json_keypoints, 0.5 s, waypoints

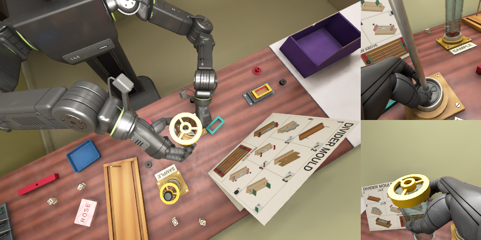R 625 177 343, 3 80 -59, 100 -4 0, 47, tips 13 9 104, 20 69 105, 6 69 105, -8 36 47, -18 35 43. L 562 250 48, 2 -45 -89, -100 -5 0, 6, tips 13 -25 104, 13 -51 105, 6 -37 58, -8 -34 52, -17 -33 47. Base. Camera 687 144 696, -26 11 -96, 43 90 -2
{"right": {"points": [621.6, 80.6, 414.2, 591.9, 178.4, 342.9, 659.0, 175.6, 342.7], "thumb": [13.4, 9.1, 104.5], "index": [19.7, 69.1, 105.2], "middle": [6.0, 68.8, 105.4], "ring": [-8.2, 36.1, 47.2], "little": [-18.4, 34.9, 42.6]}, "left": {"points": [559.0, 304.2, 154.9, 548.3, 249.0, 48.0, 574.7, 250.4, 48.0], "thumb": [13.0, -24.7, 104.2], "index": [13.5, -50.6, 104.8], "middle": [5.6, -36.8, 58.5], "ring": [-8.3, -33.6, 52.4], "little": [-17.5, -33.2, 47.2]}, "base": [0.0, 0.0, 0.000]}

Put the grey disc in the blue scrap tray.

{"right": {"points": [621.7, 80.5, 414.2, 599.3, 178.0, 343.0, 651.7, 175.8, 342.8], "thumb": [16.4, 40.9, 96.5], "index": [18.0, 52.6, 102.4], "middle": [5.7, 53.8, 102.1], "ring": [-8.3, 35.4, 47.1], "little": [-18.1, 34.9, 42.5]}, "left": {"points": [558.9, 304.0, 177.2, 551.5, 249.0, 70.3, 571.4, 250.1, 70.2], "thumb": [12.9, -28.6, 103.2], "index": [13.5, -47.4, 103.7], "middle": [5.6, -36.8, 55.5], "ring": [-8.3, -34.5, 49.8], "little": [-17.8, -34.2, 44.7]}}
